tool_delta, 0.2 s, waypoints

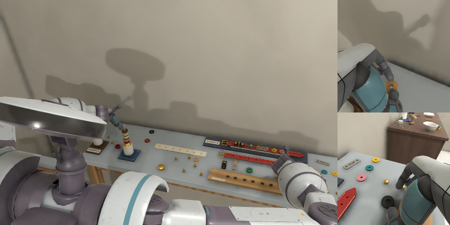R 556 1095 955, 13 90 41, 95 0 -30, 29, tips 24 24 134, 25 93 135, 9 54 93. L -358 1024 1390, 37 90 21, 49 0 -87, 12, tips 24 -34 133, 26 -79 135, 9 -54 83. Camera 1934, -4 57 82, 100 7 0

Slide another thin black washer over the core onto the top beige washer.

R501500499500500500501t500500500i500500500m500500500 L526553412493500512488t500495498i501506497m500500497
